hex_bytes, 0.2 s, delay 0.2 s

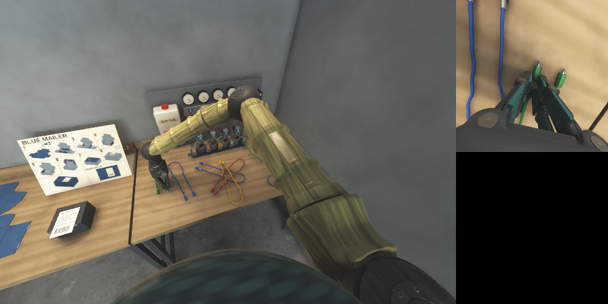R -344 738 514, 4 100 -8, -91 0 -42, 12. Base. Head -17 44. Camera 759, 0 69 72, 100 0 0

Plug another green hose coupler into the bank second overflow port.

82F7D751F7F97FC8D5FFF800800800800800
